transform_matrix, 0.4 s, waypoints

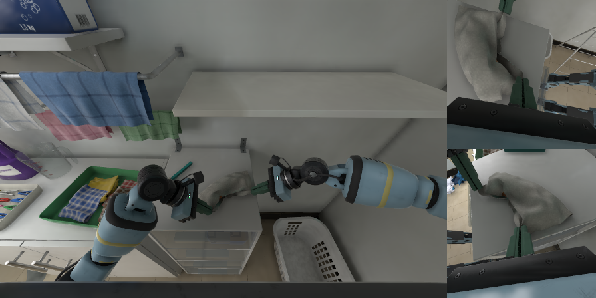R 447 -115 914, 10 71 -69, 99 -15 0, 2. L 373 52 918, 3 -60 -80, -100 -4 0, 2. Base. Head 0 43. Camera 151 0 1398, 73 0 -68, 0 -100 0
right matrix: 0.102 0.989 0.103 0.447 0.685 -0.145 0.714 -0.115 0.721 -0.002 -0.693 0.914; gripper: 0.002
left matrix: 0.027 -0.999 0.026 0.373 -0.801 -0.037 -0.597 0.052 0.598 -0.005 -0.802 0.918; gripper: 0.002
base: 0.000 0.000 0.000
head: 0.001 0.749

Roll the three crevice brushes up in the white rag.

right matrix: 0.104 0.991 0.089 0.463 0.643 -0.135 0.754 -0.117 0.759 -0.021 -0.651 0.932; gripper: 0.005
left matrix: 0.038 -0.999 0.036 0.387 -0.753 -0.053 -0.656 0.074 0.657 -0.002 -0.754 0.937; gripper: 0.000
head: -0.002 0.748
